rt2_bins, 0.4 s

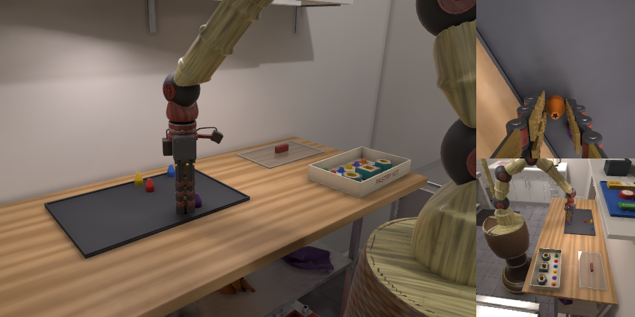R 620 -64 33, 0 0 -100, 65 -76 0, 26. Base. Camera 136 634 446, 41 -85 -33, -90 -45 2

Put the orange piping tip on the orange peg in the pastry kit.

0 128 128 128 128 128 128 231 128 128 128
